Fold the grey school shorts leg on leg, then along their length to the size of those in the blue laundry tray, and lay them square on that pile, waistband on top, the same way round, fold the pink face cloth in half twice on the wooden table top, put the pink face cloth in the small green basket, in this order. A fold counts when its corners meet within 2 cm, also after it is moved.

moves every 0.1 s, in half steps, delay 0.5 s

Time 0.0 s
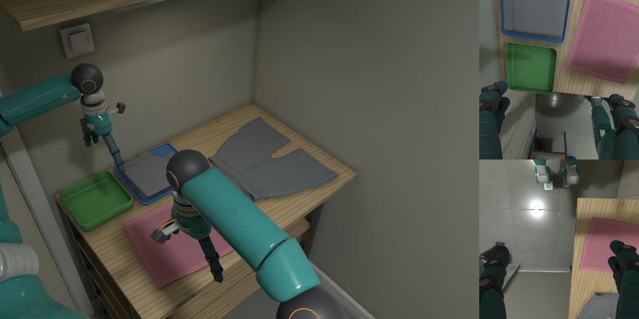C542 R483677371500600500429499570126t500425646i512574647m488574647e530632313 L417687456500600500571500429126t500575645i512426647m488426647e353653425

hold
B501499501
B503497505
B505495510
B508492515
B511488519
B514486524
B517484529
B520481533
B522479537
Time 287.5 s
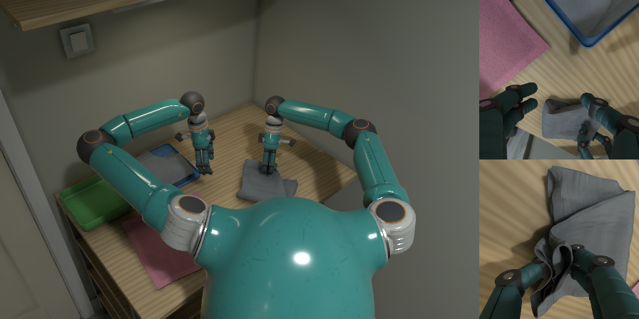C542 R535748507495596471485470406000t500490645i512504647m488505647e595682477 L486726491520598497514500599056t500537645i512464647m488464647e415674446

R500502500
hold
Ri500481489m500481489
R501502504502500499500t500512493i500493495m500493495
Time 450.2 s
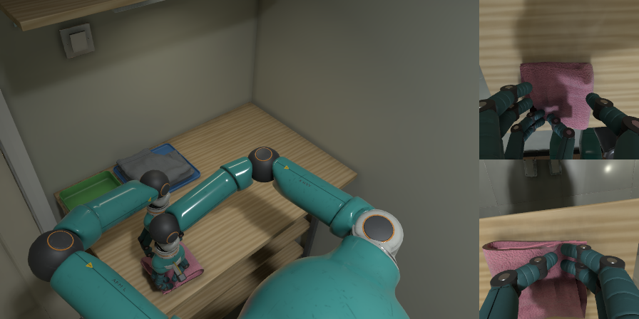C542 R463751398499600501420500440003t500488643i512510644m488508645e524679441 L458737419502600497584500555070t500544646i512457647m488457647e424660356

Rt500497502
Ri500502502
Rt500498501
R500500500500500500500
R501500502t500497501
R502504503499500498500
R504496502i500502501
R504484502m500502501
R506476501t500498501
R506474501
R507474500i500501500
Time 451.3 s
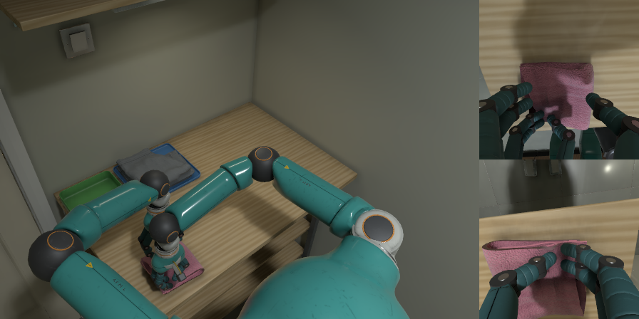C542 R464750398499600501420500440005t500488644i512510646m488509645e524679441 L458737419502600497584500555070t500544646i512457647m488457647e424660356

R512474499t500499501i500502500m500503501
R516478501
R515482504
R515486504
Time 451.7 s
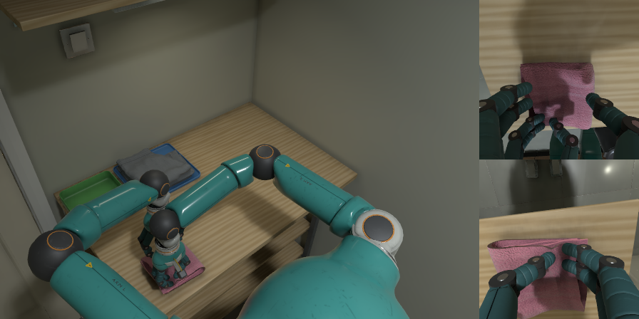C542 R465746398500600501420500440008t500486645i512512646m488511646e525676442 L458737419502600497584500555070t500544646i512457647m488457647e424660356

R512490504m500501500
R508494502
hold
hold
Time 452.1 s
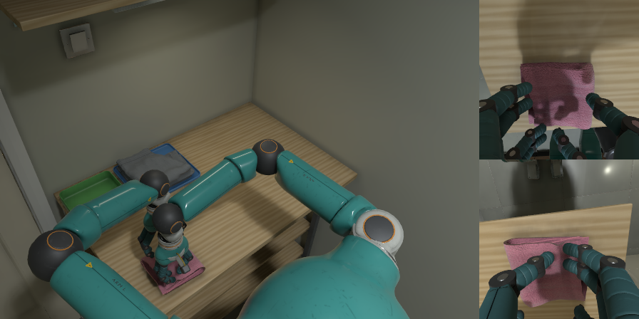C542 R467741399500600501420500440011t500485646i512513646m488513647e527674443 L458737419502600497584499555070t500544646i512457647m488457647e424660356

hold
R509496503500498500500 Lt500508500i500491500m500491500
R519488506500496500500 Lt500509500
R526484509500496500500
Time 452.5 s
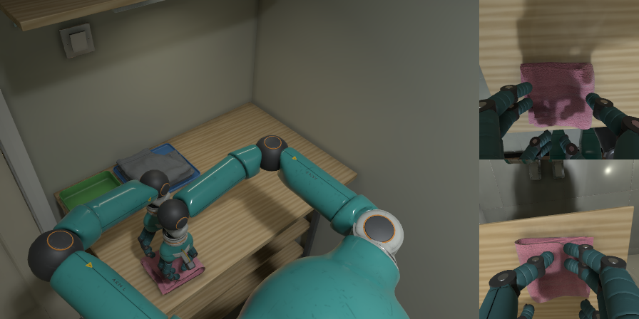C542 R470739399499600501420500440012t500485646i512514646m488514647e528673445 L458737419502600497584500555070t500544646i512457647m488457647e424660356

R530484508500496500500
R533482509500494500500e527480518
R535480512499494498500
R536478514499494498500 L503500498
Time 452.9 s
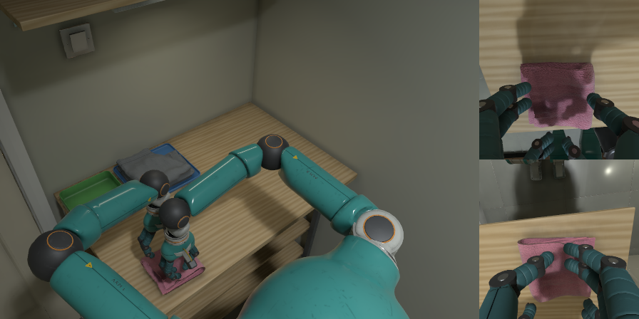C542 R472738400499600501421500439012t500485646i512514646m488514647e530672446 L458737419502600497584500555081t500550646i512452647m488451647e424660356

R539480514500492500500 L505502494
R542478515502492499500 L507502493501498502500
R545478515501492497500 L507502493
R547480519499492498500 L509502492
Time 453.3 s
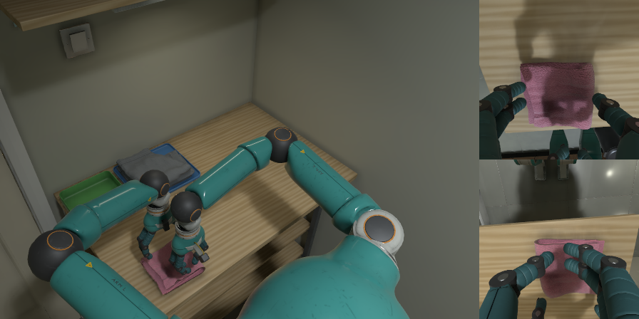C542 R479734402499600501424500436012t500485646i512514646m488514647e536668450 L458737419502600497584499555087t500553646i512449647m488449647e424660356

R548480520499492498500 L510504490500498500500
R548482520500492500500 L510504490500496500500
R548482520500492500500 L509506489
R549484522499492498500 L510508490501498502500
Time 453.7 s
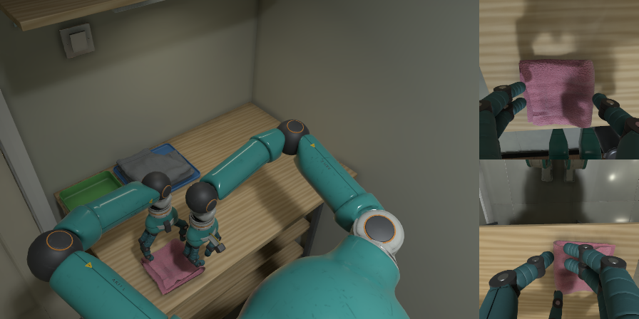C542 R488729406500600501428501431012t500485646i512514646m488514647e544666455 L460738418502600498583500556087t500553646i512449647m488449647e424660355

R549486525499492498500e554488514 L510510490501496502500
R548486527499492498500e558488513 L509512492
R547488526500492500500e560492512 L507512493500498500500
R547490526500492500500 L507512493500498500500
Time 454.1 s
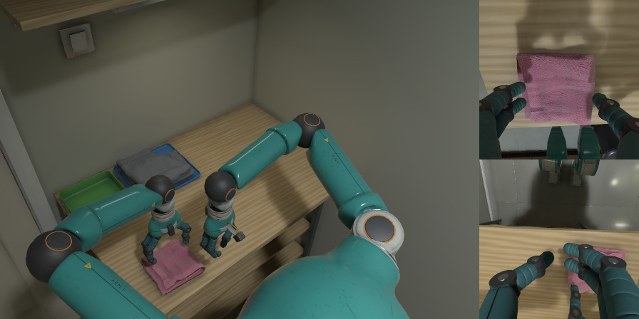C542 R499725410499600501432500427012t500485646i512514646m488514647e555664459 L462738416502600498582500557087t500553646i512449647m488449647e424660355

R545492527499492498500 L507514493501496502500
R543494526499492498500 L504516495
R540494526502492499500 L503516498500498500500
R539494524502494499500 L502516499500498500500
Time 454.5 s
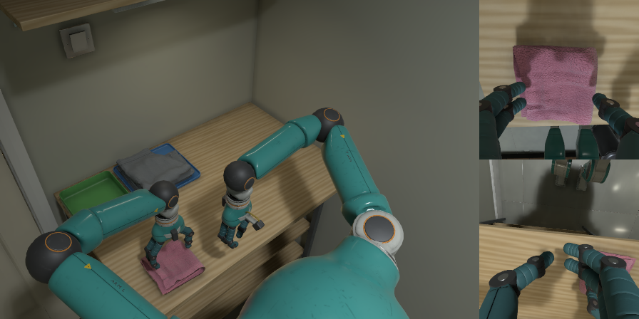C542 R509722416499600501437500423012t500485646i512514646m488514647e568662463 L464741414501600499581500559087t500553646i512449647m488449647e423660355

R536496524499494498500 L502514499501496502500
R532496522499494498500 L502512499
R529498521500494500500 L500512500
R527498518 L498510501500498500500
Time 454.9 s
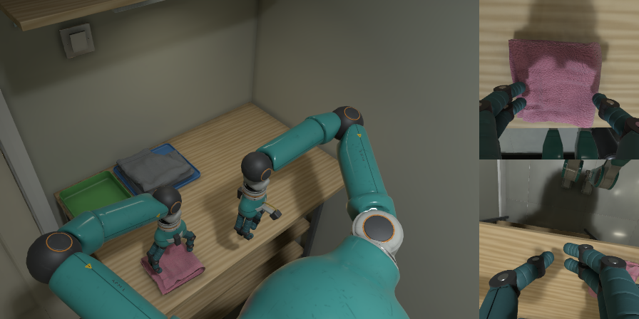C542 R519720422500600501442500419012t500485646i512514646m488514647e581661464 L465744413500600499580500561087t500553646i512449647m488449647e423661355

R522498514500496500500 L498508501
R513498508 L500506500
hold
hold
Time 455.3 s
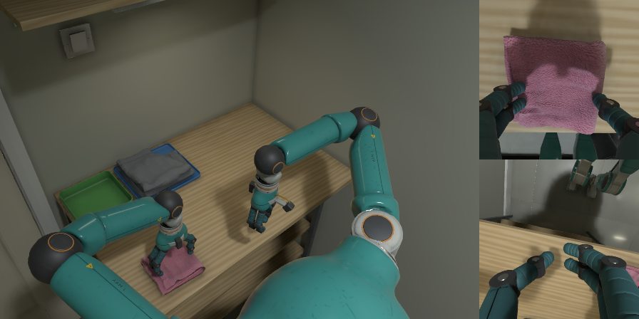C542 R526719427500600500445500416012t500485646i512514646m488514647e591662464 L465747412499600500579501562087t500553646i512449647m488449647e423663356

hold
Li500499500
L500504500
hold
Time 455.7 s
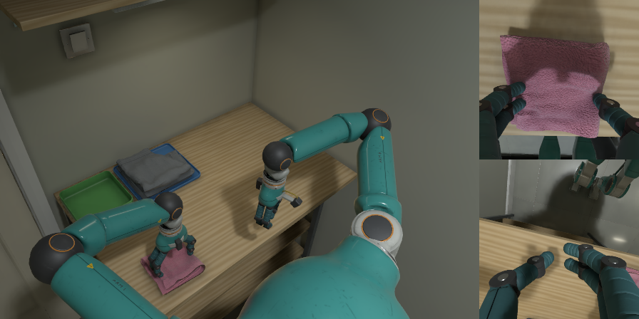C542 R530719429500600500447500415012t500485646i512514646m488514647e596662463 L465748413499600500578501563088t500553646i512449647m488448647e423663356

L499504498
L500504500t500500499
L500504500
L500504500i500499499
L500504500t500499500
